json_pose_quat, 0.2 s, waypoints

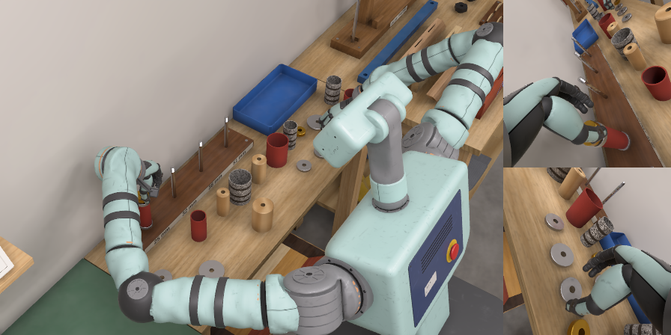R 405 -408 36, 0 0 -100, 86 50 0, 50, tips 12 8 104, 18 70 105, 3 71 105. L 609 107 129, 0 0 -100, -26 96 0, 34, tips 15 -16 104, 18 -62 105, 3 -62 105. Base. Camera -167 884 1350, 38 -58 -72, -82 -57 3
{"right": {"position": [0.405, -0.408, 0.036], "rotation": [0.003, 0.499, 0.867, 0.000], "gripper": 0.050, "thumb": [0.012, 0.008, 0.104], "index": [0.018, 0.070, 0.105], "middle": [0.003, 0.071, 0.105]}, "left": {"position": [0.609, 0.107, 0.129], "rotation": [0.002, 0.132, -0.991, -0.001], "gripper": 0.034, "thumb": [0.015, -0.016, 0.104], "index": [0.018, -0.062, 0.105], "middle": [0.003, -0.062, 0.105]}, "base": [0.000, 0.000, 0.000]}

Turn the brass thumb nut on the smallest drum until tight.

{"right": {"position": [0.404, -0.408, 0.036], "index": [0.018, 0.071, 0.105]}, "left": {"position": [0.633, 0.113, 0.129], "rotation": [0.000, 0.132, -0.991, -0.001], "thumb": [0.013, -0.016, 0.104], "index": [0.018, -0.062, 0.106], "middle": [0.004, -0.062, 0.105]}}
